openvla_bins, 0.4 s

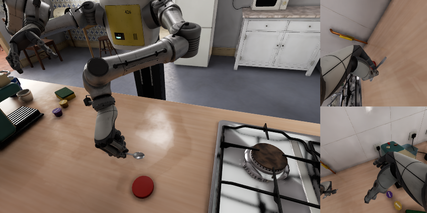R -445 -166 608, 57 82 -2, -74 50 -45, 104, tips 9 -10 133, 25 112 135, 7 113 135, -11 113 131. L -114 142 525, 51 71 48, 15 -63 76, 0, tips 17 -43 134, 17 -59 136, 7 -48 70, -11 -46 62. Camera 488, -7 -78 -62

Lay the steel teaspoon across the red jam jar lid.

128 128 128 128 128 128 255 128 128 128 128 128 128 128 128 128 128 128 128 164 156 92 127 130 124 0 128 123 127 129 133 126 128 128 126 128 127 127
